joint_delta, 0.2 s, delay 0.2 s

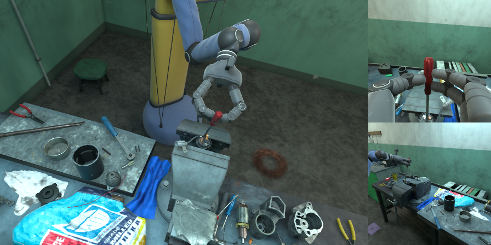R joints 24 -9 6 114 70 -45 35, 849 -463 419, 68 -61 -42, -67 -74 0, 10, tips 0 -19 159, 15 13 159, -15 13 160. Torso joints 906. Camera 1108 -788 861, -49 42 -76, 51 85 13

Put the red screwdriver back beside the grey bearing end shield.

R420522446537407579623490t500518489i500486492m500486492 T501
